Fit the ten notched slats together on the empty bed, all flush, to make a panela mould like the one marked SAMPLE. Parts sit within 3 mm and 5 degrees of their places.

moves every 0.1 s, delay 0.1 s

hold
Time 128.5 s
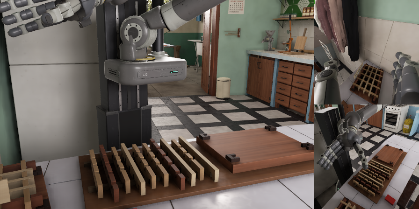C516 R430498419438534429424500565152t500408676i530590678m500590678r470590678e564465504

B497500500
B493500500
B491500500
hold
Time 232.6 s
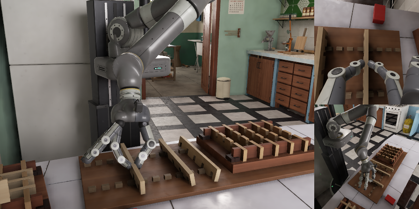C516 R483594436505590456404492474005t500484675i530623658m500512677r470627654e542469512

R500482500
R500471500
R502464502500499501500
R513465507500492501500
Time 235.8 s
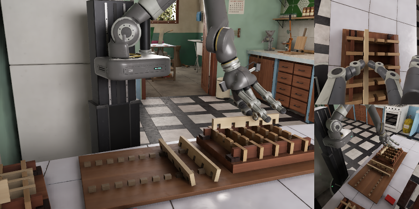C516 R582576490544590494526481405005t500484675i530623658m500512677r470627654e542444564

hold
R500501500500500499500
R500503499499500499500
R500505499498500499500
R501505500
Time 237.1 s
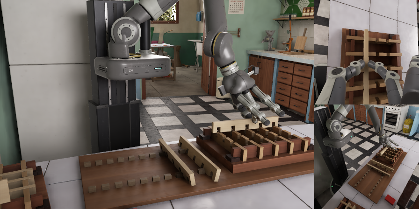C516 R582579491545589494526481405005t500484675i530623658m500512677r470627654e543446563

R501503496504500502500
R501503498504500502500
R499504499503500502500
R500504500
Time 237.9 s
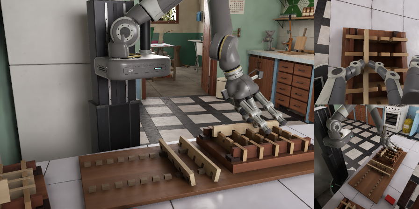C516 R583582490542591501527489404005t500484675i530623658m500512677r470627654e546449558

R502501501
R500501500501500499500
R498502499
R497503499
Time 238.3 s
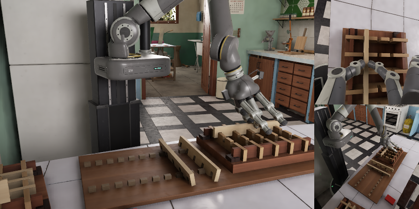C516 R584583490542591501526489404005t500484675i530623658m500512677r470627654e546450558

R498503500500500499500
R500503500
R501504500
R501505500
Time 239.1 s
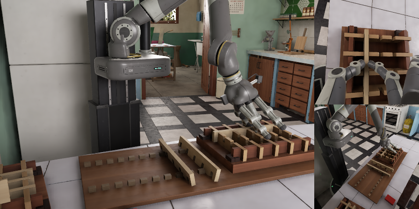C516 R583587490543590502526489404005t500484675i530623658m500512677r470627654e548452556

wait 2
Rt500520490i500503497m500469483r500499501
Rt500506497i500501499m500490496r500500501
Rt500499500i500501500m500501500
Rt500498500m500502500
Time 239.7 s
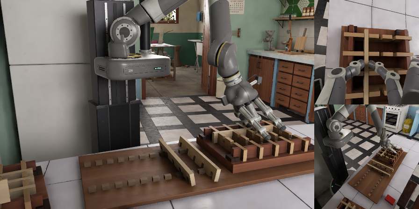C516 R583587490543590502526489404006t500483675i530623659m500513678r470627654e548453556

Rt500497500i500501499m500503500
Rt500498500i500500501r500501499
Ri500498502
Ri500500501
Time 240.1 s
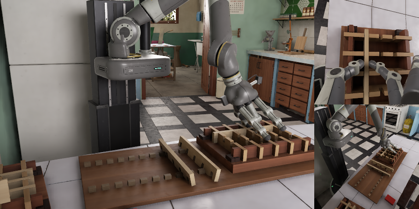C516 R583587490543590502526489404012t500481675i530624658m500516678r470627655e548453556

R500497500t500498500
R499486500500501500500
R496475498500503499500t500499500m500501500
R487477493500509498500t500501500i500501499m500502500r500499501
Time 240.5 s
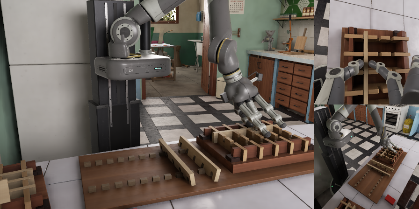C516 R583583490544590501525489404013t500479675i530623659m500516678r470627655e547451557

R479485487499515498500t500501501i500501499
R475492485499517497500t500500501i500501499r500498502e496494507
R474496485499518497500i500501499m500501500e498498505
R474499484499518497500e499499502
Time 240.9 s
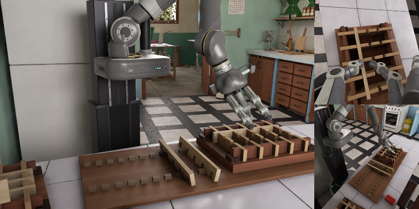C516 R574577484546588490502488401015t500480676i530624658m500518678r470626656e542445559

R474499484498517497500e501500502
R474500484498517498500
R474500485499518498500
R474500485499518497500
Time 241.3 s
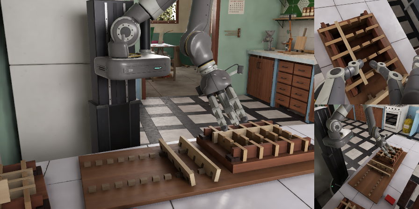C516 R562576477545586476475486404015t500479676i530624657m500518678r470625657e542445560

R474500485498517497500
R474499484498517498500
R475499484499518498500
R474500484499518497500
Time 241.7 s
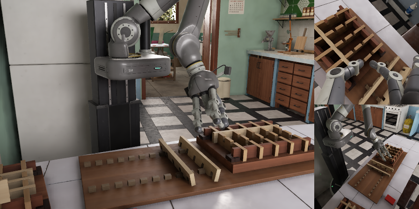C516 R550576469540583462449486415016t500479676i530624657m500518678r470625657e544447560

R474500484498517497500
R475500484498517497500
R474500485499518498500
R475499484499518498500
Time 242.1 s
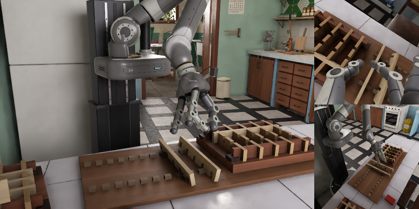C516 R538576462532581451427488432016t500479676i530624657m500518678r470625657e546450559

R475499484498518497500
R475500484498518497500
R475500484498517498500
R475502484499517498500
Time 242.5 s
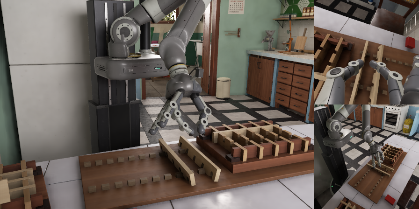C516 R527576454521579442411491455016t500479676i530624657m500518678r470625657e548453556

R477504485499516498500
R482507489499511499500
R488509493499506500500
R494506496
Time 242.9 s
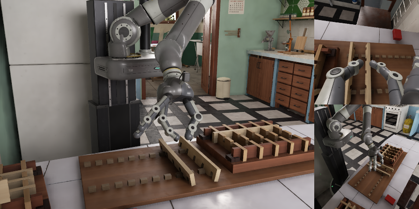C516 R517578448511578438404493474016t500479676i530624657m500518678r470625657e550456552

hold
hold
R499502501
R497509500
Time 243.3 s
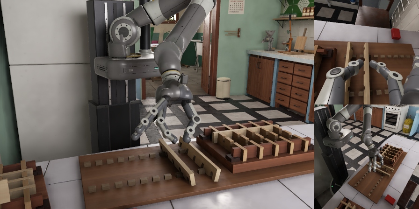C516 R516579448510577438403493475016t500479676i530624657m500518678r470625657e551459551

R495517499
R495519498500500499500e508521487
R494518498
R496517499
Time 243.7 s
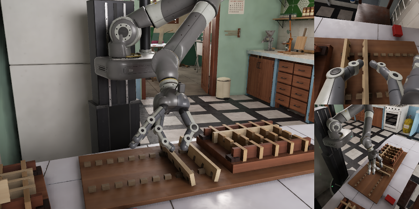C516 R514586447511577438403493475016t500479676i530624657m500518678r470625657e555466547

R499515500
R502511501
R502507501
R503505501
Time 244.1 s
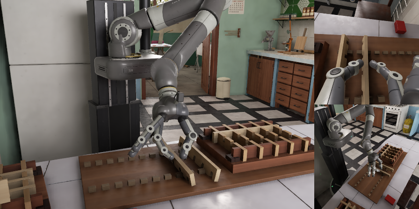C516 R514592447511577438403493475016t500479676i530624657m500518678r470625657e557474545

R503504501
hold
R500501500
hold
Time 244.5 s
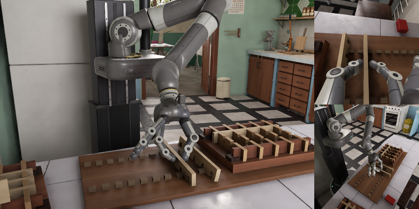C516 R515594448511577438403493475016t500479676i530624657m500518678r470625657e558476546

hold
Rt500505500m500496500
Rm500495500
Rt500505500
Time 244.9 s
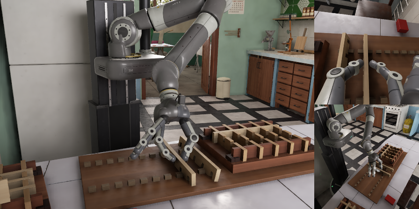C516 R515594447511577438403493475012t500481676i530624657m500517678r470625657e558476546

Rt500501500m500499500
Rt500511495i500497502m500484493r500498502
Rt500522489i500493506m500468482r500494505
Rt500530483i500493506m500457472r500491508
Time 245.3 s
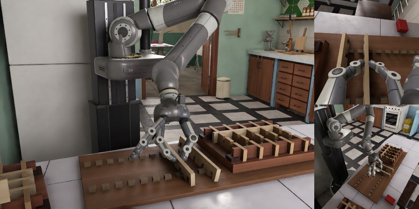C516 R515594447511577438403493475007t500484676i530623659m500514678r470624657e558476546

Rt500529484i500492506m500458474r500492507
Rt500528485i500492506r500492506
Ri500492506r500492506
Ri500492505r500494504
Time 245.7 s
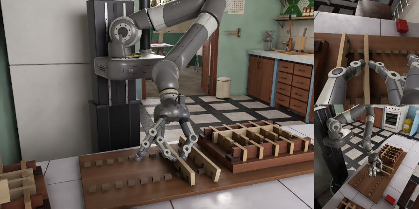C516 R515594447511577438403493475005t500485675i530613666m500513677r470613667e558476546

Ri500509493r500507495
Ri500515488r500507495
Rr500507495
Ri500509493r500506495
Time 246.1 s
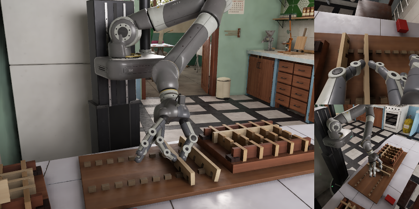C516 R515594447511577438403493475005t500485675i530620660m500513677r470613666e558476546

Rr500507494
Rr500509493
Rr500509492
hold
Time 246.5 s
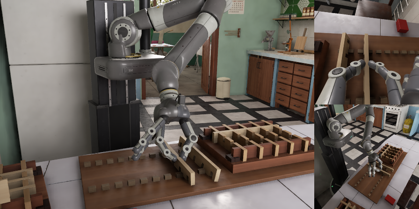C516 R515594447511577438403493475005t500485675i530626655m500513677r470622659e558476546

hold
hold
R500492500
R500483500
R499473501
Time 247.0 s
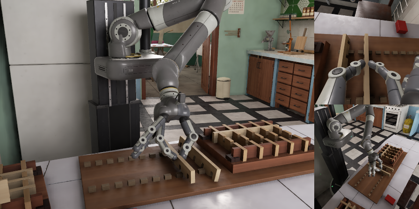C516 R515591447511577438403493475005t500485675i530626655m500513677r470622659e558474546

R500466501500498500500
R507468503500492501500
R514475507500486501500
R521483509499483501500e490482507
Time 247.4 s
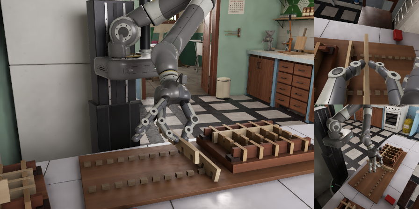C516 R517578449515577439406492467005t500485675i530626655m500513677r470622659e552460550

R525490510499483501500e494489507
R526495511499483501500e497494506
R527498513499482500500
R527499513499482500500
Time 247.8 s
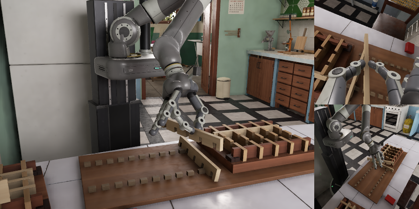C516 R529574454530577443418490443005t500485675i530626655m500513677r470622659e549454553

R527499512499482501500
R528500512500482501500
R527500512500483500500
R527499512499483500500
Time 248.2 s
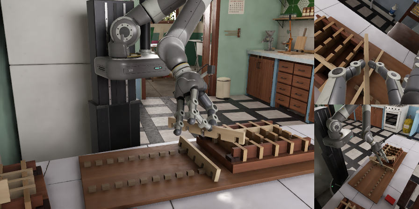C516 R542574460543577453437488423005t500485675i530626655m500513677r470622659e548454555

R527499512499482501500
R527500512499482501500
R528500511500482500500
R528500511500483500500
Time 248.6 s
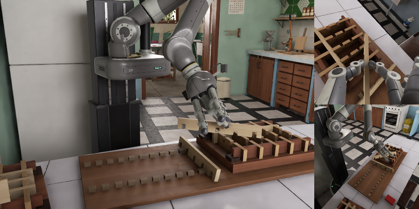C516 R554574465554577465461485409005t500485675i530626655m500513677r470622659e548453555

R527500511499483501500
R527500512499482501500
R527499512500482501500
R528499511500482501500
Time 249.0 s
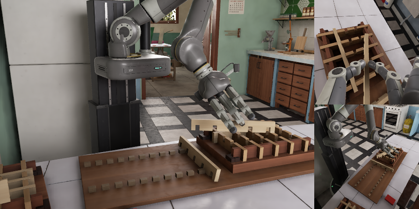C516 R567574471560577479487484402005t500485675i530626655m500513677r470622659e547452553

R528500512499482501500
R528501512499483501500
R526502511499484500500
R521504509500487500500
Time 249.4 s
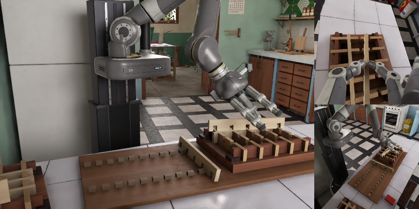C516 R580574477562578495514482403005t500485675i530626655m500513677r470622659e547452551

R516505506500492500500e505508499
R509503503500496500500
hold
hold
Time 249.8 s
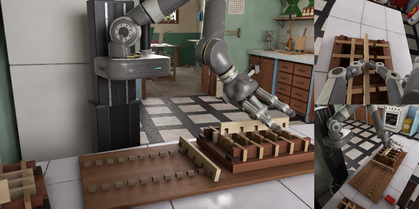C516 R586576479562578502525482405005t500485675i530626655m500513677r470622659e548455550

hold
hold
R499502501499500500500
R499504501498500500500
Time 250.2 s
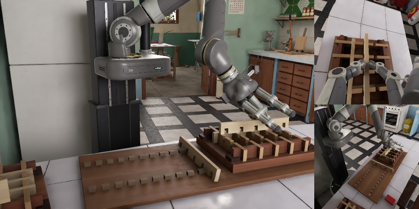C516 R586576479562578502525482405005t500485675i530626655m500513677r470622659e548455550

R499505500498500499500
R500506500
R500504501
R499502502
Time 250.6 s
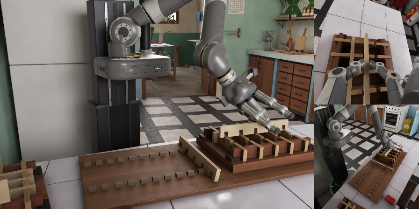C516 R585578479563578500525480405005t500485675i530626655m500513677r470622659e549456550

R499501503
R499502504
R499502501502500500500
R500502498504500501500
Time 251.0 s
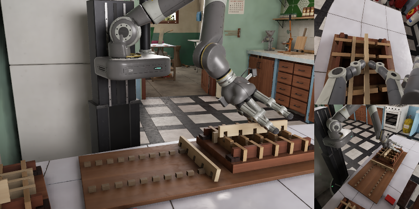C516 R585579480563578500525480405005t500485675i530626655m500513677r470622659e550456550

R501503496504500502500
R501503496504500502500
R501504497504500502500
R501504498504500502500
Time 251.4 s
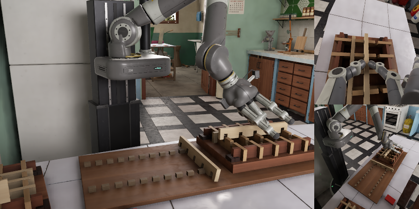C516 R585581479561579505525487404005t500485675i530626655m500513677r470622659e550457547

R500504499
R500504500
R501503501
R502501501
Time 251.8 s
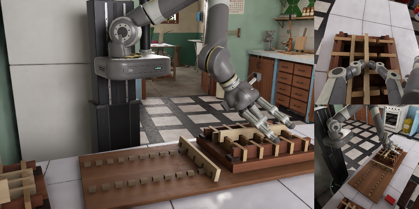C516 R586583479560580508526490404005t500485675i530626655m500513677r470622659e550459545

R503500501
R503501501
R500501500
R498501500501500499500
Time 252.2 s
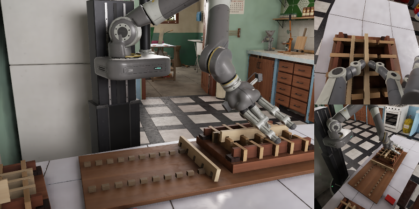C516 R587583479560580508525490404005t500485675i530626655m500513677r470622659e551460545

R497502499
R496502498500500499500
R498503500500500499500
R500504501
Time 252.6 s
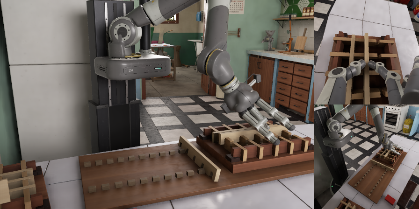C516 R586584479561579508525490404005t500485675i530626655m500513677r470622659e551460544

R501505500
R501505500
R500505500
R499504500
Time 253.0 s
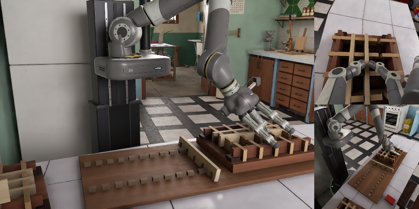C516 R586586479561579508525491404005t500485675i530626655m500513677r470622659e551462543

R500503500
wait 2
Rt500520491m500469484
Rt500506498m500490497r500501499
Rt500499500m500501500r500501500
Rt500498500m500502500
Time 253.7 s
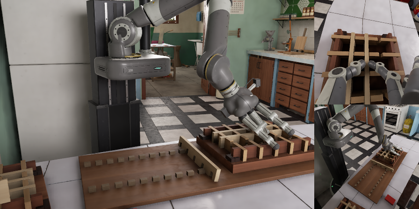C516 R586587479561579508525490404006t500485675i530626655m500514677r470622659e552463542

Rt500498499r500501499
Rr500500501
R499498500t500498500r500498502
R498487500500501500500r500500501e497492506
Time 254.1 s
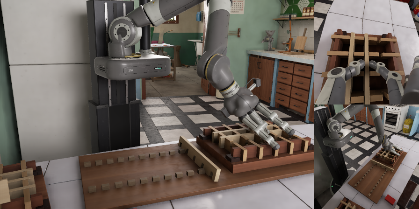C516 R586587479561579508525491404009t500483675i530626655m500516677r470623659e552463542

R497476499500504499500e494484512
R491477497500510499500
R485485494500515500500t500499500i500499501m500501500r500503498
R482492492500517500500t500498501m500502501r500503498
